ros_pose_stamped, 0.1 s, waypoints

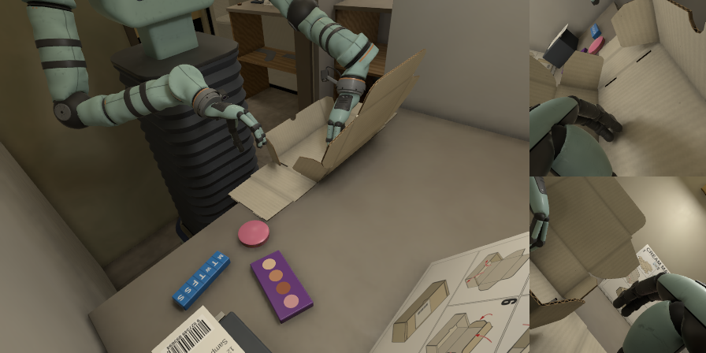R 454 -94 924, 51 2 -86, 85 15 50, 64, tips 13 0 104, 18 77 106, 4 77 105. L 526 107 854, 0 -1 -100, -38 93 -1, 61, tips 12 -2 104, 18 -76 105, 3 -75 104. Base. Camera 920 -399 1286, -63 44 -63, 65 75 -12
right_pose: {position: {x: 0.4539, y: -0.0943, z: 0.9242}, orientation: {x: 0.628, y: 0.733, z: 0.180, w: 0.191}}
right_gripper: {position: 0.0644}
right_thumb: {thumb_x: 0.0126, thumb_y: 0.0004, thumb_z: 0.1043}
right_index: {index_x: 0.0180, index_y: 0.0772, index_z: 0.1056}
right_middle: {middle_x: 0.0036, middle_y: 0.0775, middle_z: 0.1054}
left_pose: {position: {x: 0.5265, y: 0.1074, z: 0.8540}, orientation: {x: -0.193, y: 0.981, z: -0.004, w: 0.001}}
left_gripper: {position: 0.0608}
left_thumb: {thumb_x: 0.0122, thumb_y: -0.0020, thumb_z: 0.1039}
left_index: {index_x: 0.0176, index_y: -0.0758, index_z: 0.1052}
left_middle: {middle_x: 0.0030, middle_y: -0.0750, middle_z: 0.1045}
base: {forward: 0.0000, left: 0.0000, turn_left: 0.000}

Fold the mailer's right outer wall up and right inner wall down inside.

right_pose: {position: {x: 0.4228, y: -0.1285, z: 0.8993}, orientation: {x: 0.628, y: 0.708, z: 0.209, w: 0.247}}
right_gripper: {position: 0.0646}
right_thumb: {thumb_x: 0.0133, thumb_y: 0.0000, thumb_z: 0.1043}
right_index: {index_x: 0.0177, index_y: 0.0771, index_z: 0.1055}
left_pose: {position: {x: 0.5254, y: 0.1091, z: 0.8438}, orientation: {x: -0.193, y: 0.981, z: 0.000, w: -0.002}}
left_gripper: {position: 0.0622}
left_thumb: {thumb_x: 0.0129, thumb_y: -0.0021, thumb_z: 0.1041}
left_index: {index_x: 0.0178, index_y: -0.0769, index_z: 0.1052}
left_middle: {middle_x: 0.0032, middle_y: -0.0761, middle_z: 0.1051}
base: {forward: -0.0002, left: 0.0000, turn_left: 0.000}
